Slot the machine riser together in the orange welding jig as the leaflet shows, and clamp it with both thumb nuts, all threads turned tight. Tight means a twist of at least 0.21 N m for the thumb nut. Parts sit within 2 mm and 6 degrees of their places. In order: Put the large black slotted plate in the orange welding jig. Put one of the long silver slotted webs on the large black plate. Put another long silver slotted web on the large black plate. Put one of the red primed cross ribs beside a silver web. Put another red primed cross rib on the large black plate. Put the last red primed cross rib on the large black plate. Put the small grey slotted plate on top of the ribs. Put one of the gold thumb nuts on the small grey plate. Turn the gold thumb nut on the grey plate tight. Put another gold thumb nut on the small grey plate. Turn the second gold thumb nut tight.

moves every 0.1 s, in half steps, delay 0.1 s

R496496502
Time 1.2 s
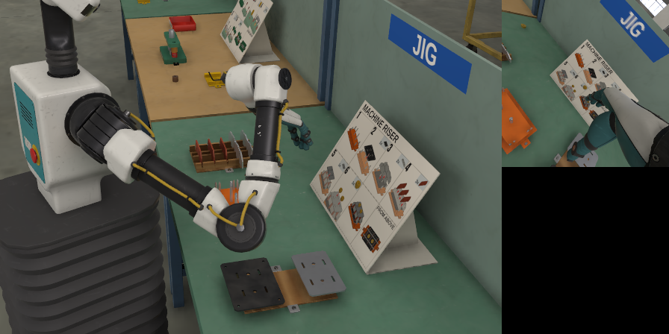C530 R520669568500600500583500556096t515488623i521606624m504606625r487607622l472604602e498675498

B499502499
B497508495
B494517490
B491527484
B488535480
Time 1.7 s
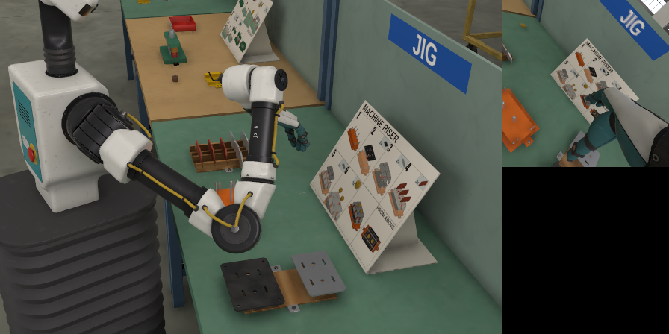C530 R515669568500600500584500554096t515488623i521606624m504606625r487607622l472604602e491676501

B485542475
B483548471
B481553468
B481556467
B480558466
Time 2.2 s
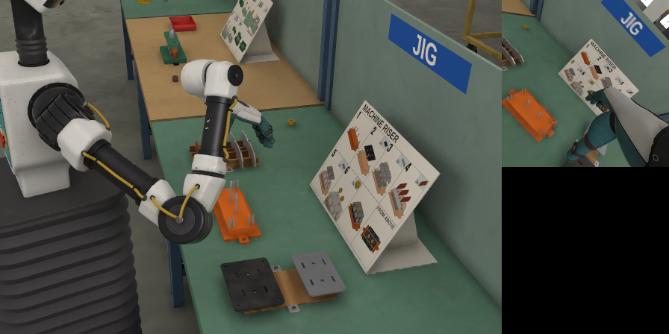C530 R493668573500600500589500545096t515488623i521606624m504606625r487607622l472604602e463676508

B480560464
B480560464
B481557466
B481554468
B483549471
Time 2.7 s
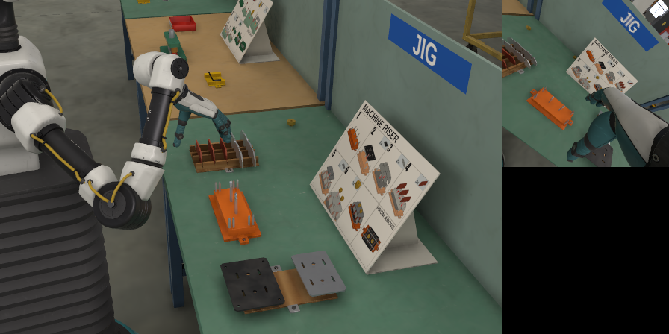C530 R469668581500600500594500533096t515488623i521606624m504606625r487607622l472604602e431675519

B485543474
B487536479
B490529483
B493520488
B496511493
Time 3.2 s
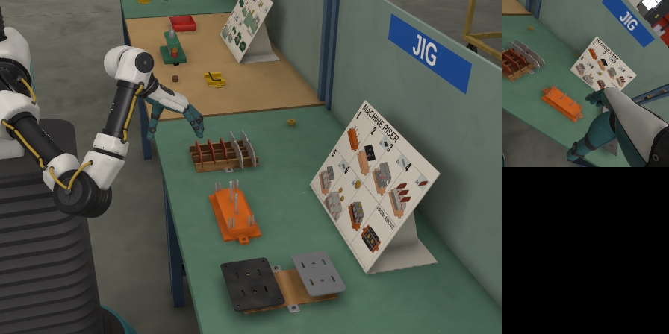C530 R455668588500600500596500526096t515488623i521606624m504606625r487607622l472604602e412675528

hold
hold
hold
hold
hold
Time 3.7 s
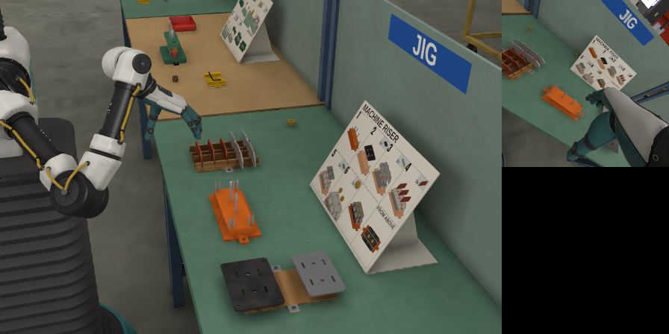C530 R455669587500600500597500526096t515488623i521606624m504606625r487607622l472604602e412675529

hold
hold
hold
hold
hold
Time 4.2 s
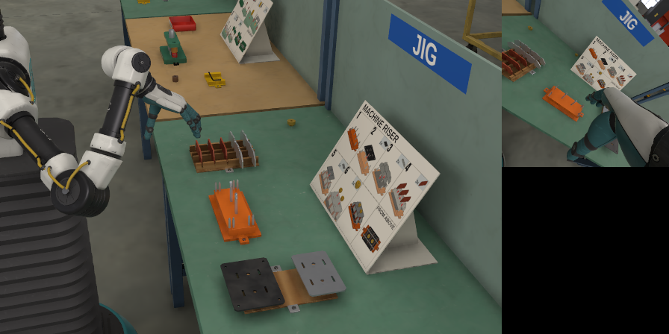C530 R455669588500600500597500526096t515488623i521606624m504606625r487607622l472604602e412675529

hold
Rt500497499i500504498m500502499
Rt500489495i500513494m500508496r500505498l500502499
Rt500482490i500517490m500516490r500511493l499507495
Rt500481487i500520485m500518487r500520486l498515488
Rt503486488i500515487m500512490r500515489l498517485
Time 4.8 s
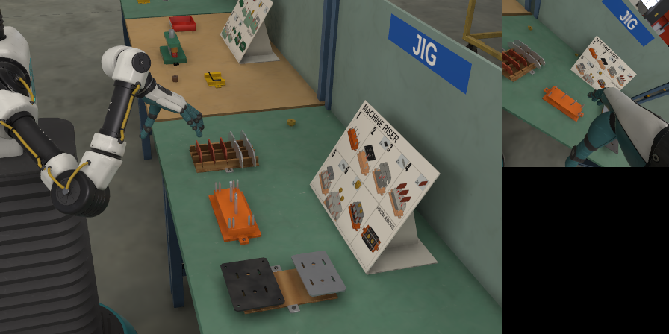C530 R455669588500600500597500526096t515471614i521621617m504621617r487617615l471610598e412675529

Rt500492492m500510492l499512488
Rt501496496r500507494
Rt498499498m500504497l499504495
Rl499503496
R497496504
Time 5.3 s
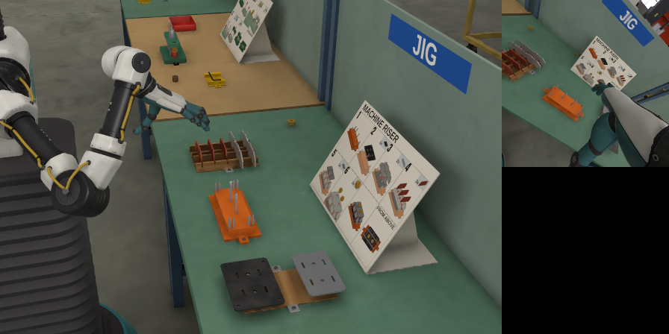C530 R455669588500600500597500526096t515464606i521630607m504630608r487631604l470622587e412675529

R497498506503500501500l499503496
R495498512506500503500l499503496
R493500516512500505500
R491500521516502507500
R490500524519502510500
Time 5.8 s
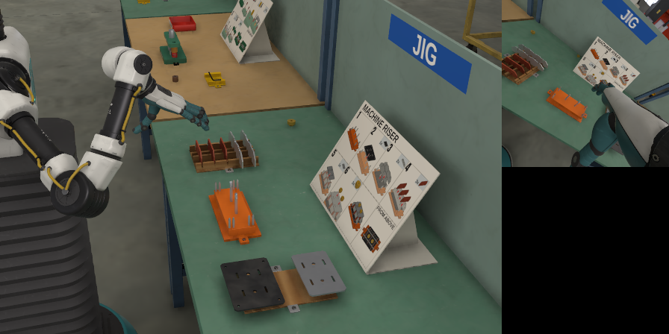C530 R454669590497600507597501526096t515464606i521630607m504630608r487631604l470623586e411676529

R487498530523502513500
R486498533527502515500
R483496535530504518500
R480494538535506522500
R477490540537508525500
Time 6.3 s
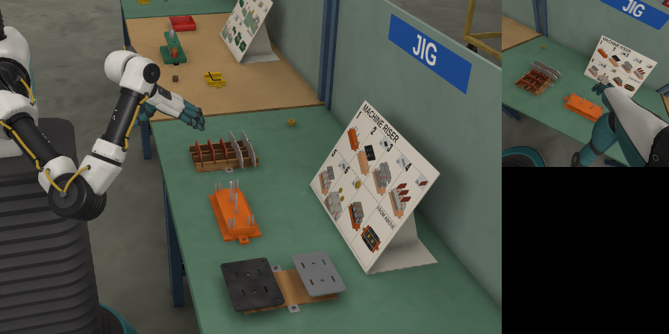C530 R449669599483594531597509524096t515464606i521630607m504630608r487631604l470623586e409677528

R476486543541508530500
R476478543544510535500
R478472539547512540500
R479464537550514545500
R482456533551516552500
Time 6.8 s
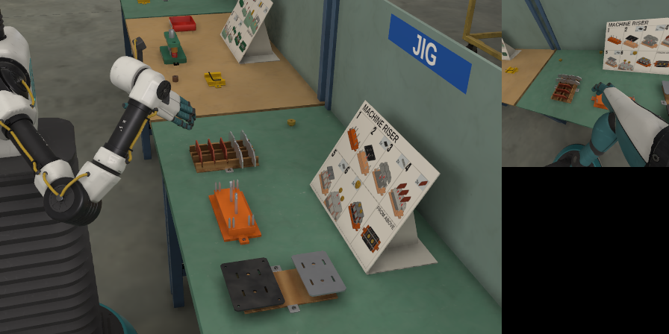C530 R443663610461565565592532523096t515464606i521630607m504630608r487631604l470623586e406680527

R486448528553518560500
R494444522556520565500
R503438514557522571500
R514432504556522577500
R526430493557520583500
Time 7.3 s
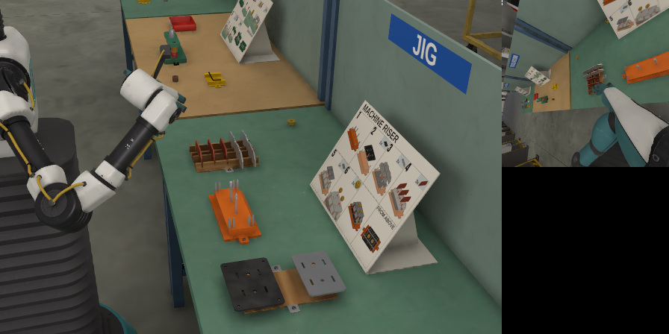C530 R442646615456499590566568533096t515464606i521630607m504630608r487631604l470623586e402683526

R541432480558520589500
R556438465559518595500
R571446452559518600500
R584458438562516605500
R595474427563514607500
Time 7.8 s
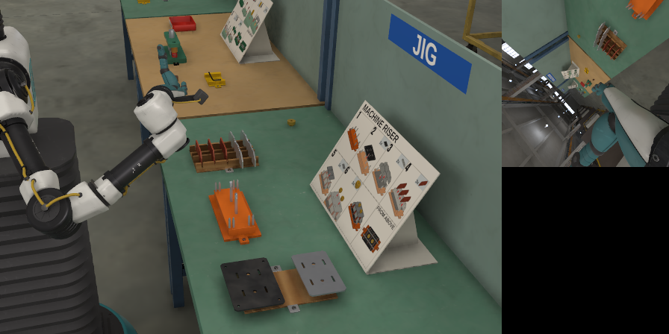C530 R457630606495439579514578561096t515464606i521630607m504630608r487631604l470623586e398685524

R604494415565512610500
R610516405569510613500
R610540396572508614500
R607564391575508612500
R600586388579508610500
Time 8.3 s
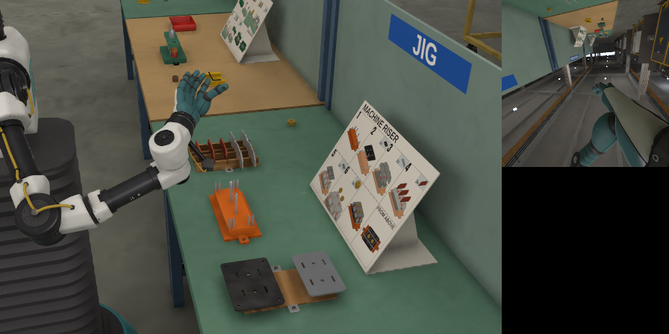C530 R490635578576443532467508594096t515464606i521630607m504630608r487631604l470623586e390687521

R592606385582508608500
R582620384586512606500
R571628384586518599500
R561628387580526588500
R552614396567532577500
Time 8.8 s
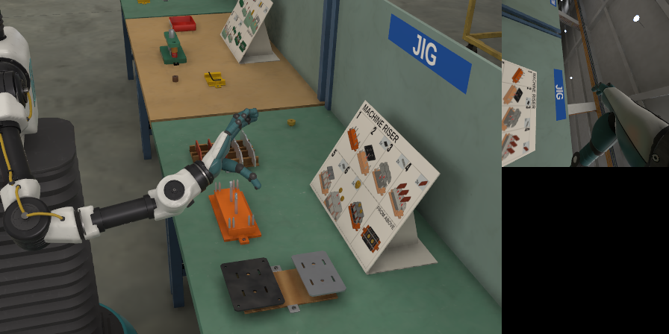C530 R511665550599510506502432573096t515464606i521630607m504631608r487631604l470623586e386688520

R543592412549532564500
R533574427537532555500
R525564441529530548500
R516558450523526547500
R508550461520522544500
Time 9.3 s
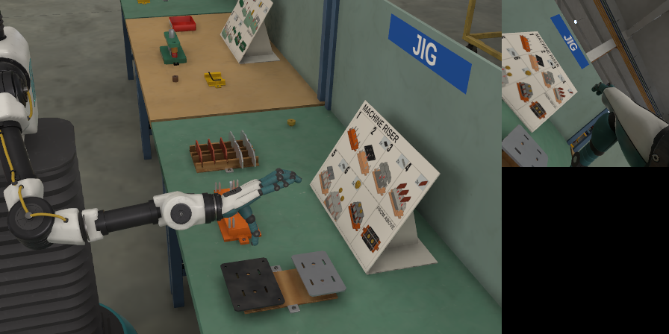C530 R520692528578563495561428533096t515464606i521630607m504631608r487631604l470623586e389689522

R500544470517518543500
R494538481513514541500
R491530487508510539500
R489522492504506537500
R486516496502502533500
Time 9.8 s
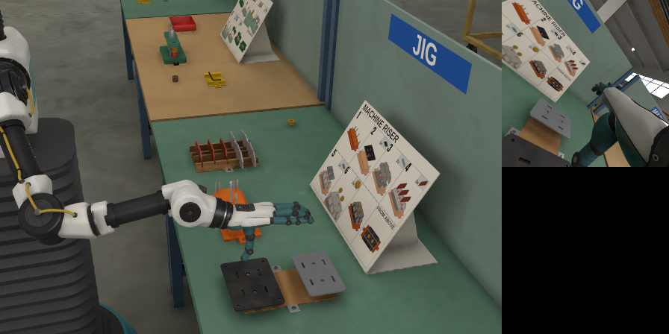C530 R519703522553585495584449519096t515464606i521630607m504630608r487631604l470623586e393687523

R484510500503500530500
R481506503502500529500
R481502506501498527500
R480500509501496527500
R480498509502494524500
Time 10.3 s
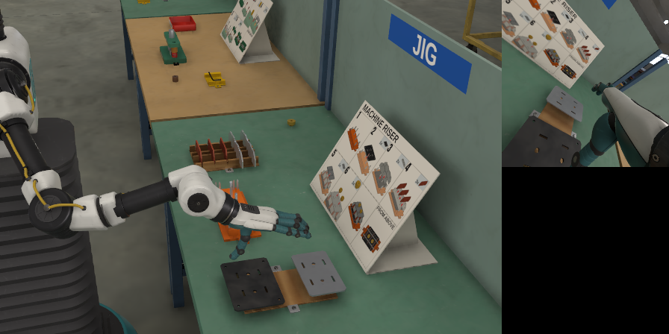C530 R513706522527596497595474519096t515464606i521630607m504631608r487631604l470623586e400685526

R478496510503492521500
R477494508502492520500
R478492510501494518500
R481494511501494515500
R482492510501494513500
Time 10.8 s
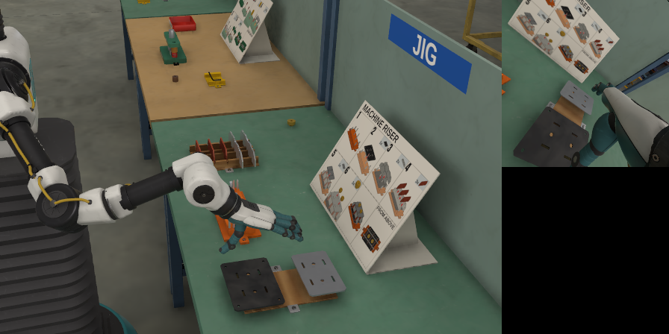C530 R508706524510599499597490524096t515464606i521630607m504631608r487631604l470623586e404683527

R483492507502494512500
R486492508501496511500
R487492505502496508500
R489494506500496504500
R492494502499498503500
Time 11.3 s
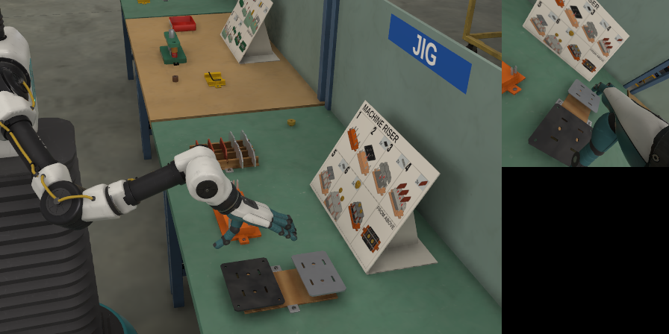C530 R505706525502600500596498528096t515464606i521630607m504631608r487631604l470623586e405681527

hold
R496496502501500502500
hold
hold
hold
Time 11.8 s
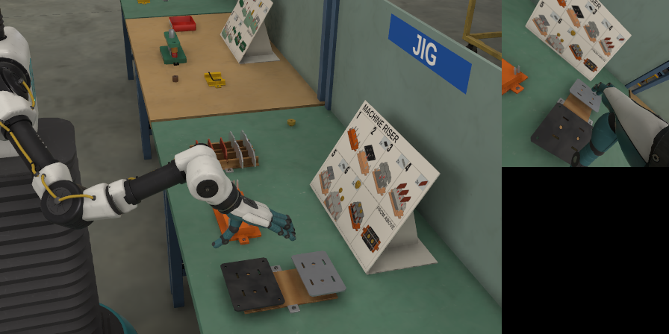C530 R504706525500600501596499529096t515464606i521630607m504631608r487631604l470623586e406681528

hold
R496494502
R495492503
R495492503
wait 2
R492514498i500498501r500498502l500501499
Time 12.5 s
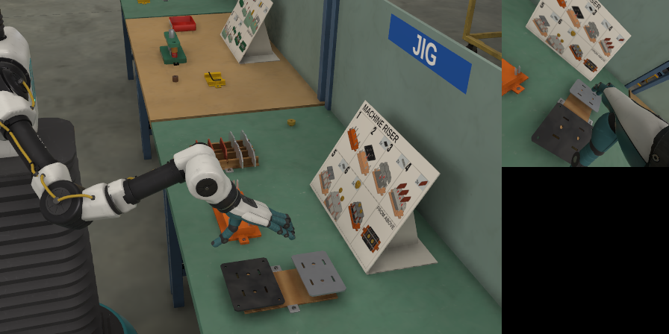C530 R504705526500600500596499529096t515464606i521630607m504631608r487631604l470623586e405681527

R486536492t500503503i500497502m500498501
R482558485t500500501i500499501m500499500
R481568483499502498500t500503503i500498502m500499501
R483570486t500507504i500496502m500498501
R486566492t501500500i500499500m500499501
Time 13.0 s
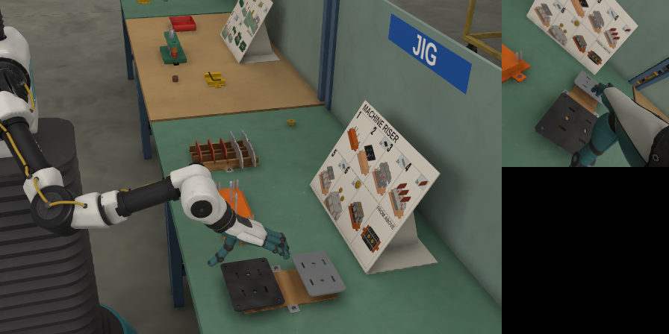C530 R501720522501600500596499528096t515467609i521626610m504629609r487629606l470624585e399684524

R492558498i500501499
R496552500t500496498
R499544503
R498534501
R497516504
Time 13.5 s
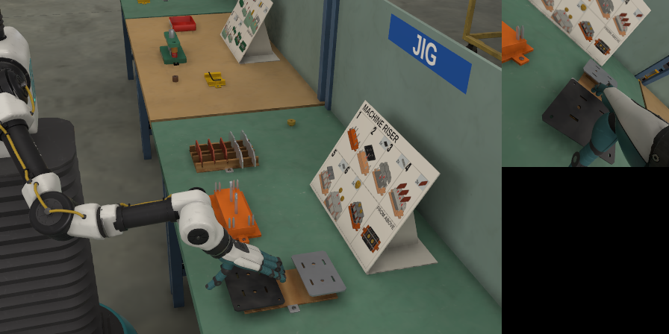C530 R500733522501600500596499528096t515465608i521627609m504628610r487629606l470624585e398689528

R496504502
hold
hold
Rt500506505i500496504m500496504r500495504l501495505
hold
Ri500495504m500495504r500495504l501496504
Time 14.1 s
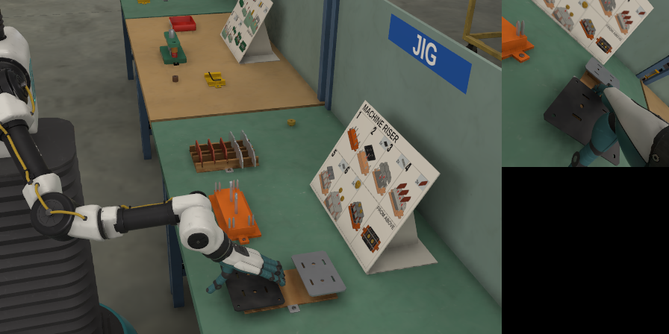C530 R500734522501600500596499528096t515469612i521626611m504626612r487626609l471620589e398689528

Ri500501499m500495504r500495504l501498502
Rt500501501m500495504r500495504
Rt500501501m500495504r500495504l501498502
Rt500497498i500498501m500499500r500499500l500497503
Rt500504502i500494504m500498500r500498501l500497503
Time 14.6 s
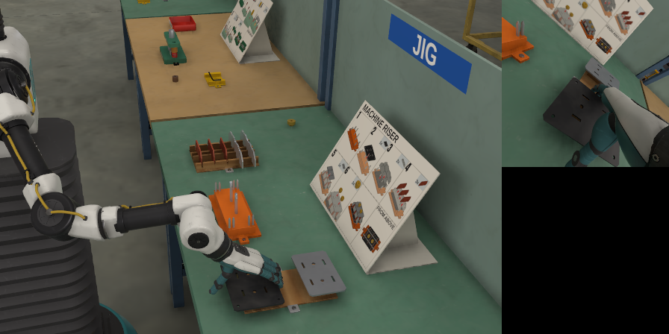C530 R500734522501600500596499528096t515472614i521627610m504620617r487621613l472617592e398689528

Rt500514506i500490505m500496500r500496502
Rt501526511i500485507m500492502r500496502
Rt501526509i500486506m500492502r500496502
Rt501522506i499486506m500493503r500496502l500498502
Rt501519504i499486506m500493503
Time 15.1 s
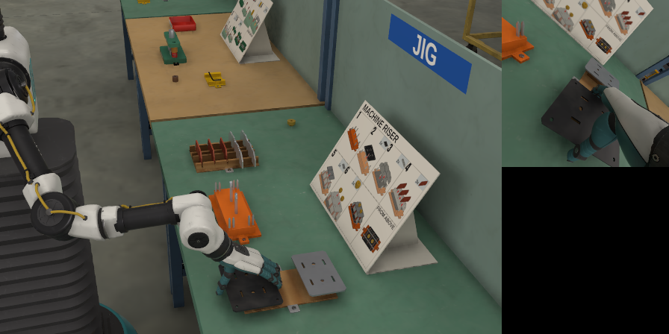C530 R500734522501600500596499528096t515489622i521619614m504615618r487618614l472615594e398689528

Rt501518503i499484507m500492503r500496502l500497503
Rt501517502i500483507m500491503r500496502l500496503
Rt500517502i500482507m500491503
Rt500518503i500482507r500497501l500497502
Rt499519503r500497501l500498501
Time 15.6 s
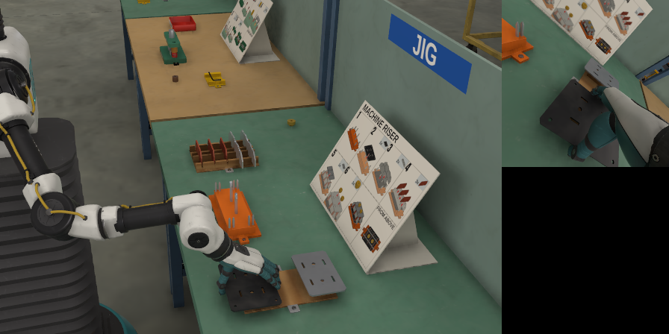C530 R501733522502600500596498528096t516493622i521616617m504610621r487614616l472609599e398689528

R496490500
R496478500t500521502m500493502r500498501l500499501
R496460500
R498438501
R498422505
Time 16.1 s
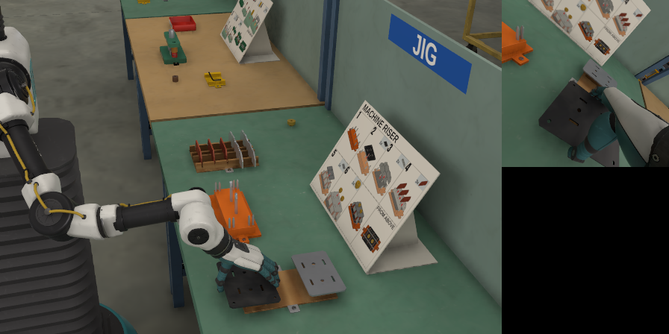C530 R500728521501600500596499528096t515491622i521614618m504609622r487613617l472608600e398687526

R498414508
R495416521
R493430538
R491452558t499523502
R491470571
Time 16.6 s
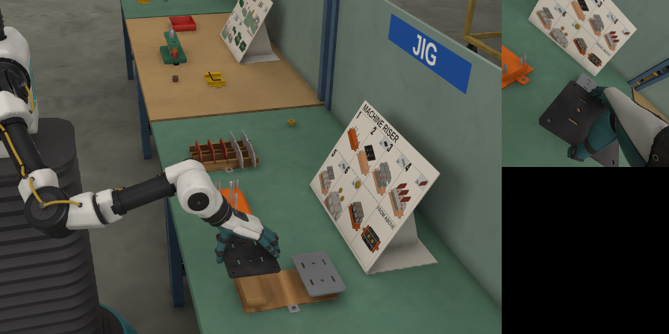C530 R499712528501600500596499528096t516492623i521615618m504610622r487614617l472608600e398683523

R489484579
R490492581
R489494579t498522502m501492501r501497501
R489494579
R488492577
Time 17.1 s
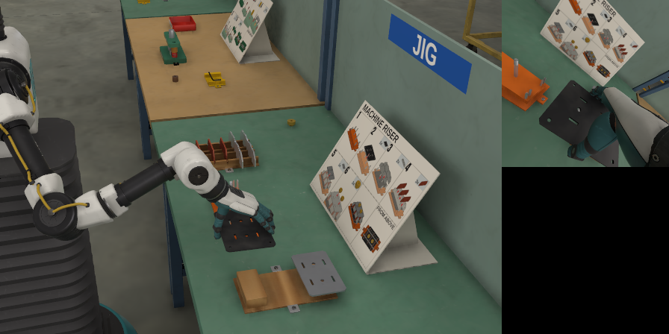C530 R497711548501600500596499528096t516492623i521616617m504611622r488614617l472608600e399692531

R489492579
R491492578
R492492580
R490494581
R489492579
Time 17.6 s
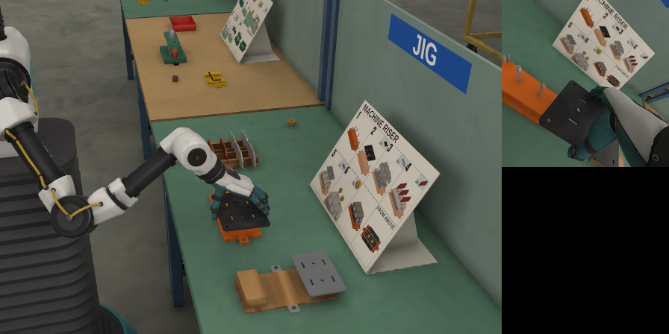C530 R495711565501600500596499528096t515492623i521616617m504611622r488614617l472608600e402700544

R488494577
R488492577
R489494579
R489492579
R489494579
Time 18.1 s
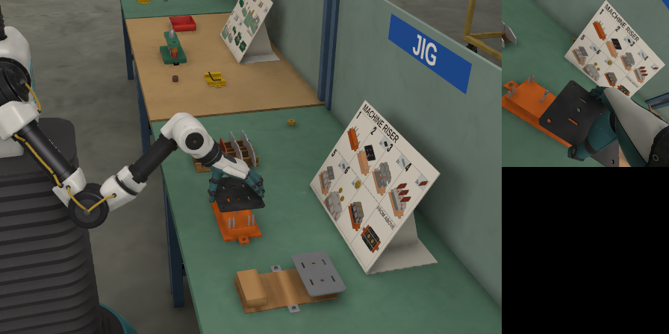C530 R492711587501600500596499527096t515492623i521616617m504611622r488614617l472608600e404709572

R491494578m500493501r500496502
R491506567
R493520545
R495524523
R496510509r500495502
